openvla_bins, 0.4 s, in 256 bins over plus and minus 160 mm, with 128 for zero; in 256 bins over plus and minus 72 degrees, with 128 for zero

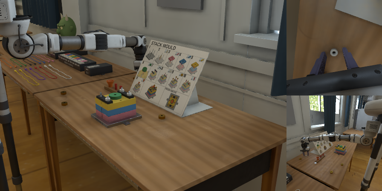R 2 -90 1891, 10 95 30, -42 32 -85, 44. Base. Camera 564, -2 -94 -33

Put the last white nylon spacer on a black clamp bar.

128 130 129 128 127 128 9 128 128 128
